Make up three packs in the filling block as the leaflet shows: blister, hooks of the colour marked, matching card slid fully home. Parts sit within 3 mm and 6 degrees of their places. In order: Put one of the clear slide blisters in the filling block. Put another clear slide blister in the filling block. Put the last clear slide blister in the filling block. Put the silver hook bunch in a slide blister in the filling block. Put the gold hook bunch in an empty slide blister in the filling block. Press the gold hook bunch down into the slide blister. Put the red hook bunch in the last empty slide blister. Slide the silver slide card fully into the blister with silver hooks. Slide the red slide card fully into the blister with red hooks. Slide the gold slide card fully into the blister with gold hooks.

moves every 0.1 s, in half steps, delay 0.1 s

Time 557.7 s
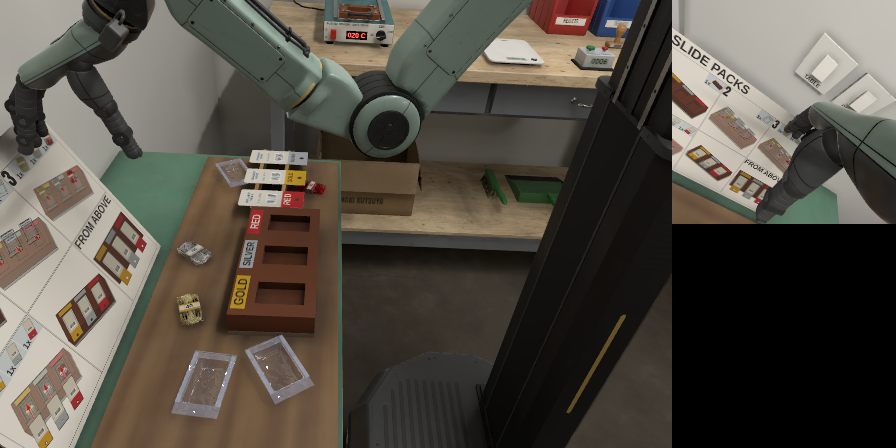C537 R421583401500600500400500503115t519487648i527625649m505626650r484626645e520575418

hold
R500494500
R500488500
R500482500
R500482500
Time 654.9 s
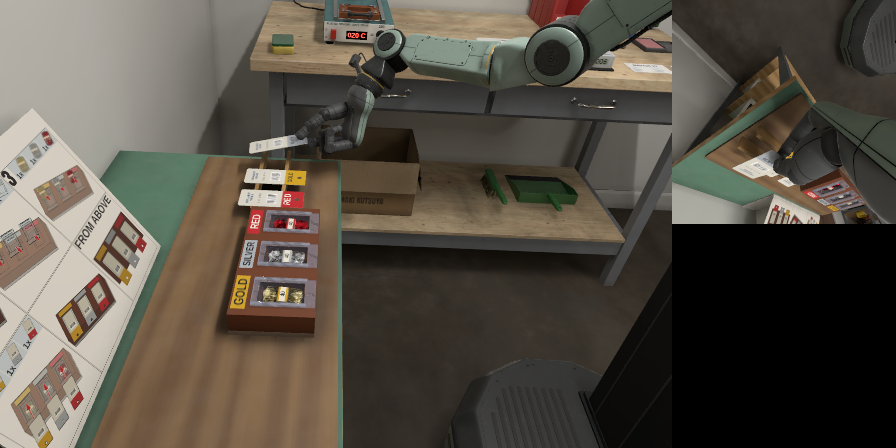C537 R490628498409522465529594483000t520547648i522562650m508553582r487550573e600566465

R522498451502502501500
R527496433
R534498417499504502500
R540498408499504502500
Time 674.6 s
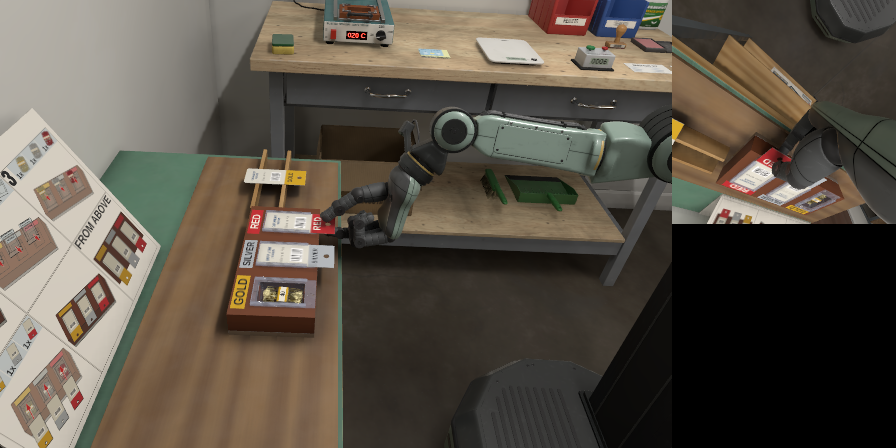C537 R506636434404525486528595483002t520541648i521572650m508552588r487548578e637585428

Rm500500502r500500501
Rr500500501
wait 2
R508500501t500498501i500502500
R516500502
R523500512499496497500
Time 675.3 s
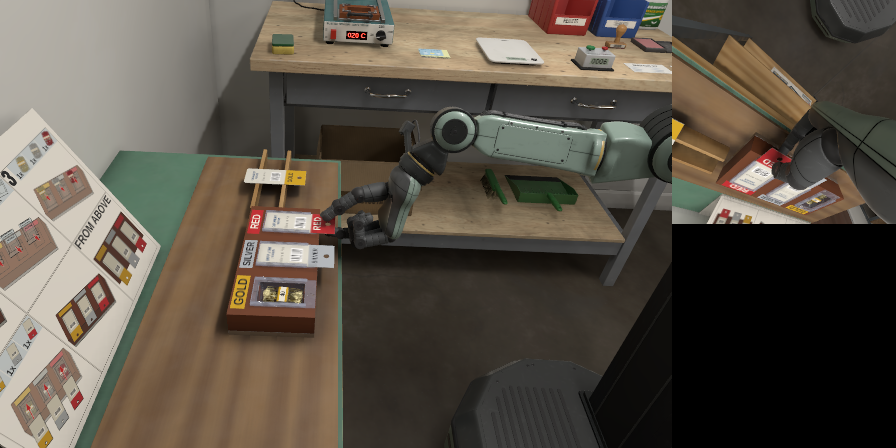C537 R507636434404525486528595483004t520539649i521573650m508552589r487548579e639586428

R521498528498494495500
R504496558495490487500
R487496583491486479500
R474496593492482477500
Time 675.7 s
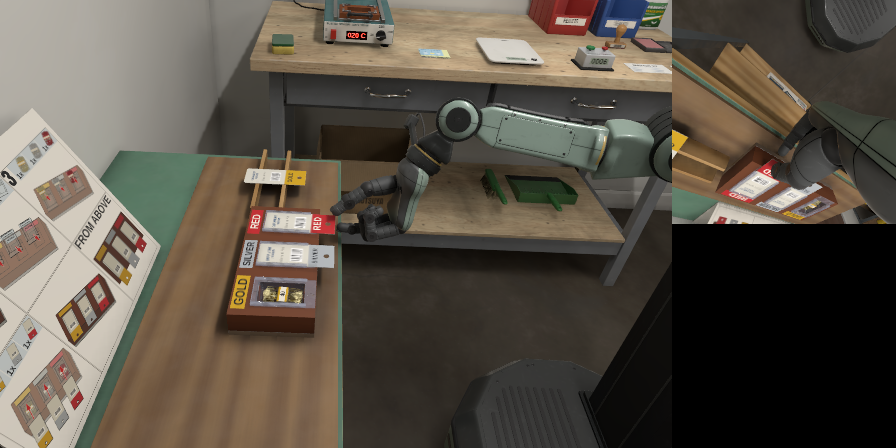C537 R511635442408532479535592482006t520538649i521574650m508552589r487548580e632585432

R468496593492482477500
R468494588492484477500
R472494577494486478500
R474496569495488481500
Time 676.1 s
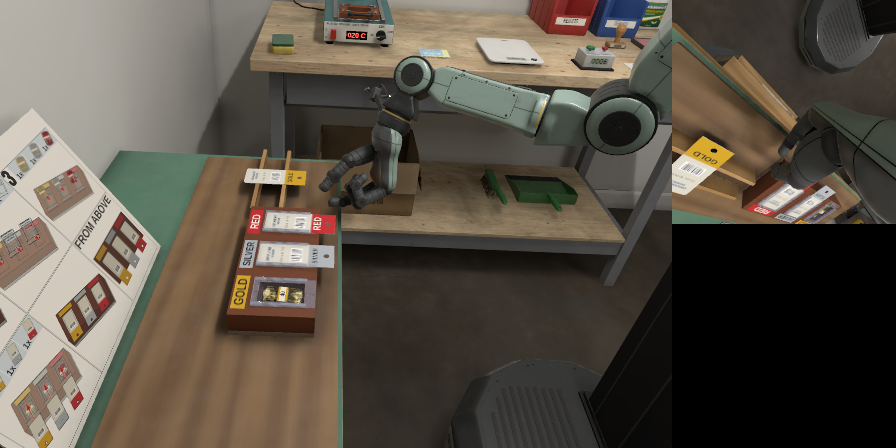C537 R505635462418544465552583482006t520538649i521574650m508552589r487548580e611577446

R475498565496490483500
R474502557497490486500
R476506542496492488500
R479508535498494490500
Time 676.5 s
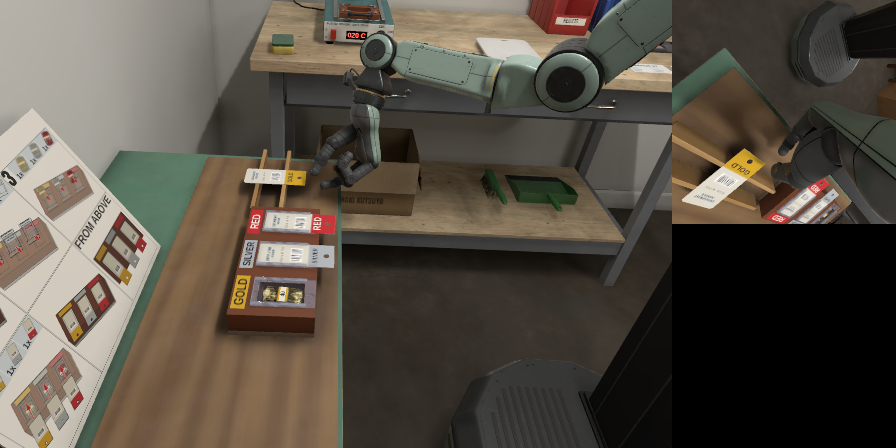C537 R499636474426551456563576484006t520538649i521574650m508552589r487548580e595565458

R485506522500496494500
R490506509
R494504500
hold
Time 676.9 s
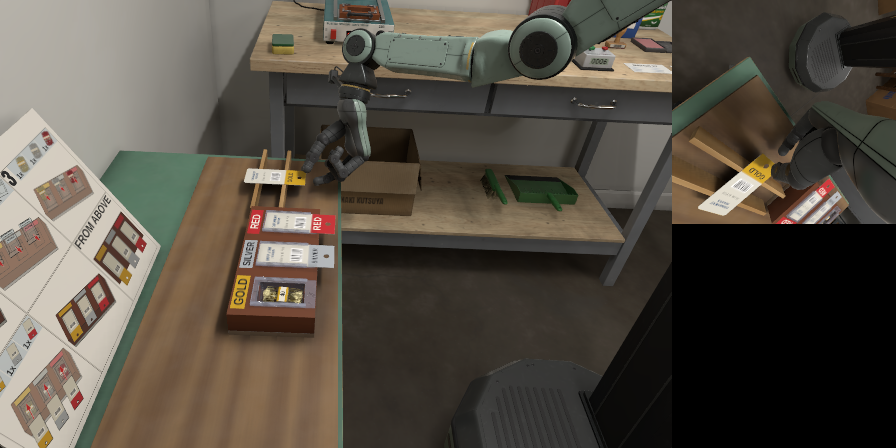C537 R496638478429554454566574485006t520538649i521574650m508552589r487548580e589560462

R500500500
hold
R497500501
R487504501
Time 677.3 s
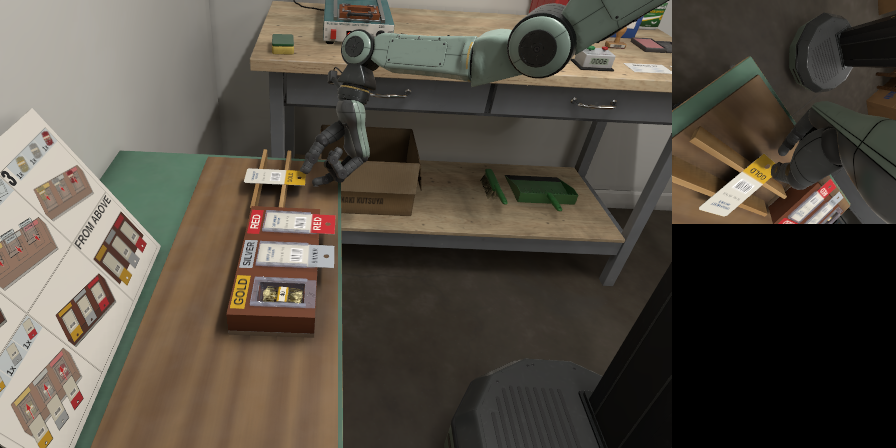C537 R496638478429554454566574485006t520538649i521574650m508552589r487548580e588559462

R476506501e463458517
R471504501e456448518
R476502501e459454516
R487500499501500498500e476474510
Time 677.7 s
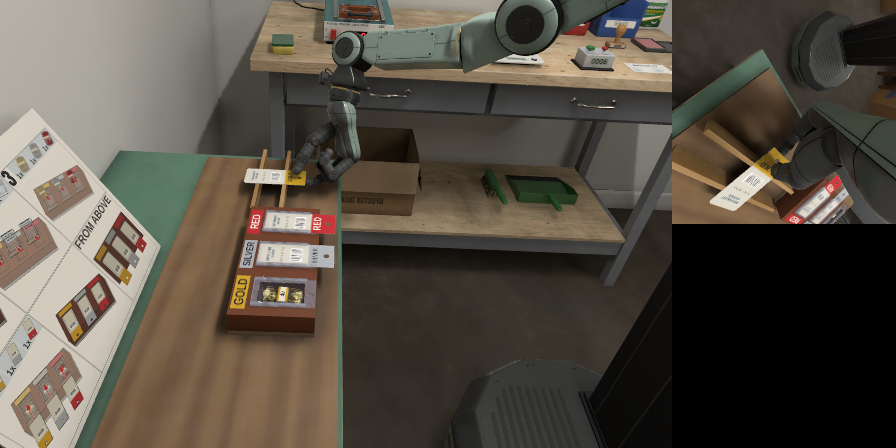C537 R491639478429554454566574485006t520538649i521574650m508552589r487548580e580549466

Re492492503
hold
R502500501500500500500
hold
